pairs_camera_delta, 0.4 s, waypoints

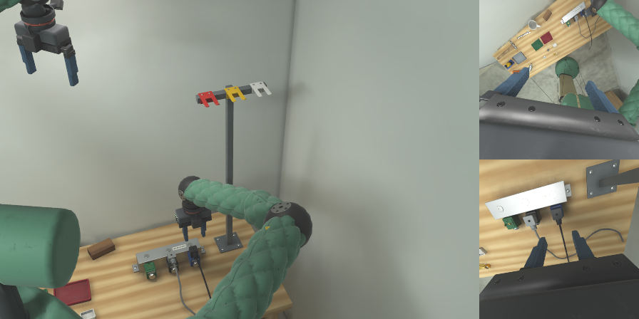R -153 257 1848, -2 77 63, 94 -21 28, 49. L -428 -196 1240, -1 77 64, 91 27 -31, 110. Camera 2298, 1 -77 -64

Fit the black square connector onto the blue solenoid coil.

done
